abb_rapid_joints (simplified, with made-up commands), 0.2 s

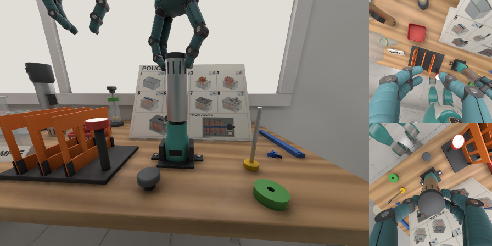R joints 123 50 -65 98 -74 102 -147, 464 -49 223, 0 0 -100, 69 73 0, 38, tips 0 -28 145, 12 27 146, -12 27 146. L joints 143 59 -91 76 -61 101 -42, 545 155 307, 0 0 -100, 0 -100 0, 31, tips 0 25 145, 12 -23 146, -12 -23 146. Torso joints 393. Base. Camera 189 -16 167, 95 -17 -26, -17 -98 0
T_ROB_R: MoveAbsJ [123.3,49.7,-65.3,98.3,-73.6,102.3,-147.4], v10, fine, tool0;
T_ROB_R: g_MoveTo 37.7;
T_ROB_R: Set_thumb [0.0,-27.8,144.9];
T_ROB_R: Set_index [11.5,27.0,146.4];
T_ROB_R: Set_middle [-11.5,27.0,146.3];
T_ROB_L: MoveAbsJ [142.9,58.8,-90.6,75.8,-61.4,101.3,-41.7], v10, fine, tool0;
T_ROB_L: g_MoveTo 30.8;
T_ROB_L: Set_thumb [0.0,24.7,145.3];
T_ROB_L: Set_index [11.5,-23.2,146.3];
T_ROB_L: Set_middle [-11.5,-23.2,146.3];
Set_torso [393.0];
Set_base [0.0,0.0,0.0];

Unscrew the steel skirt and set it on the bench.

T_ROB_R: MoveAbsJ [124.5,49.5,-64.7,97.1,-72.8,103.5,-147.7], v80, fine, tool0;
T_ROB_R: g_MoveTo 23.0;
T_ROB_R: Set_thumb [0.0,-3.4,136.1];
T_ROB_R: Set_index [11.5,7.4,140.3];
T_ROB_R: Set_middle [-11.5,7.5,140.4];
T_ROB_L: MoveAbsJ [142.9,58.8,-90.6,75.9,-61.4,101.3,-41.7], v10, fine, tool0;
T_ROB_L: g_MoveTo 31.4;
T_ROB_L: Set_thumb [0.0,25.0,145.4];
T_ROB_L: Set_index [11.5,-23.6,146.3];
T_ROB_L: Set_middle [-11.5,-23.6,146.3];
Set_base [-0.2,-0.1,0.0];
